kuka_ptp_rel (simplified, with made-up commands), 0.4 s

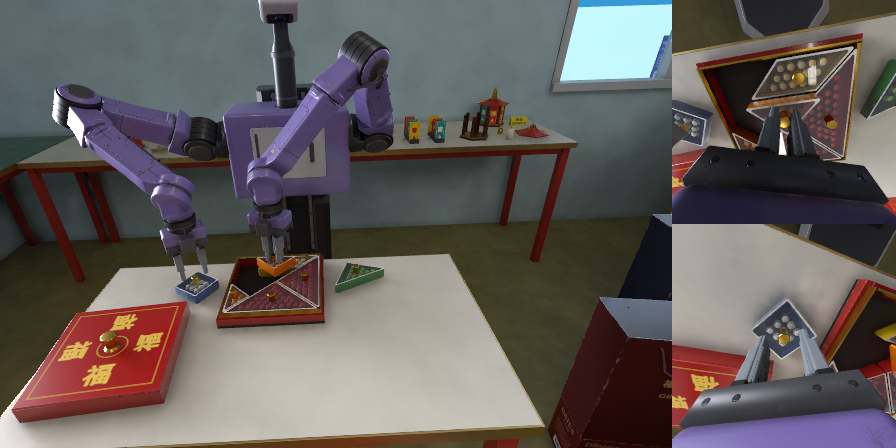R joints 148 59 20 138 -64 -70 53, 349 -250 66, 0 0 -100, -44 90 0, 42. L joints 141 -8 51 113 -26 -49 69, 335 -47 88, 0 0 -100, 36 93 0, 16. Torso joints 684. Base. Camera 1137 66 606, -88 5 -48, 7 100 -3

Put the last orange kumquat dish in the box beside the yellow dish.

R: PTP_REL {A1 -0.34, A2 0.01, A3 -0.09, A4 -0.02, A5 -0.51, A6 0.30, A7 0.04}
L: PTP_REL {A1 -1.57, A2 -1.98, A3 -1.52, A4 -0.60, A5 -1.52, A6 2.65, A7 -0.31}
L: GRIP(0.0)
